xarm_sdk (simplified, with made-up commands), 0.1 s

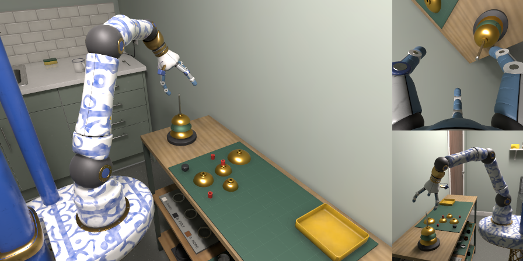R 535 259 286, 46 -17 -87, -10 96 -24, 129, tips 0 -73 147, 63 36 147, -62 36 147. Base. Camera -52 -680 706, 49 71 -51, 81 -58 -3
arm.set_servo_cartesian([535.0, 259.3, 285.5, -164.4, 25.4, -167.0])
arm.set_gripper_position(772)
arm.move_thumb(0.0, -72.8, 146.9)
arm.move_index(62.9, 36.3, 146.6)
arm.move_middle(-62.4, 36.1, 147.1)
base.move(0.0, 0.0, 0.0)

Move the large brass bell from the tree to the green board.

arm.set_servo_cartesian([534.5, 284.1, 254.5, -162.8, 27.4, -164.3])
arm.set_gripper_position(773)
arm.move_thumb(0.0, -72.9, 146.8)
arm.move_index(63.5, 36.8, 146.8)
arm.move_middle(-62.7, 36.4, 147.1)
base.move(0.1, 0.1, 0.0)
